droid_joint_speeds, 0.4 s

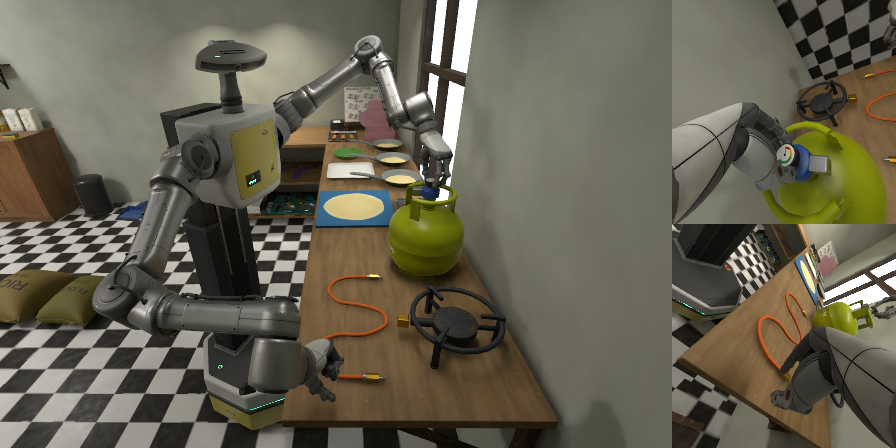R joints 24 61 -14 87 105 -82 -105, 597 -447 89, 38 13 -91, -32 95 0, 17, tips 15 27 134, 16 74 136, 7 47 80, -11 44 71. L joints 119 67 -122 117 85 -27 40, 655 175 328, 0 1 -100, -80 60 1, 30, tips 15 -28 134, 26 -74 136, 7 -73 135, -11 -47 60. Torso joints 717. Base. Camera 816 -848 732, -38 79 -49, 90 43 -3

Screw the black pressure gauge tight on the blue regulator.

[0.00, 0.00, 0.00, 0.00, 0.00, 0.00, 0.00, 0.84, 0.000, 0.000, 0.000, 0.000, 0.000, 0.000, 0.000, 0.000, 0.000, 0.000, 0.000, 0.000, -0.85, 0.07, 1.31, -0.48, 1.21, -0.78, -2.27, 0.86, -0.003, 0.005, 0.000, 0.000, 0.000, 0.000, -0.002, -0.001, 0.000, 0.000, 0.000, 0.000, 0.000, 0.000, 0.000, 0.000]
